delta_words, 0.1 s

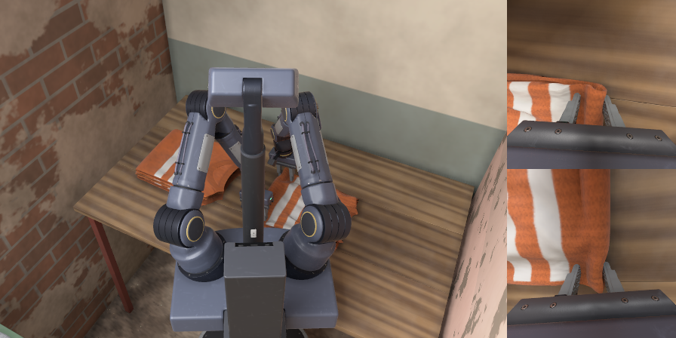R 124 1323 1270, 11 99 -5, -89 12 45, 37. L 17 1322 1074, 11 99 -5, -89 12 44, 37. Base. Camera 1340, 0 71 70, 100 0 0

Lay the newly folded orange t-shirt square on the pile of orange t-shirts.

R right 2 down 2 near 1 tipaway 0 close 5 L right 2 down 3 near 1 tipaway 0 close 5 B500500500
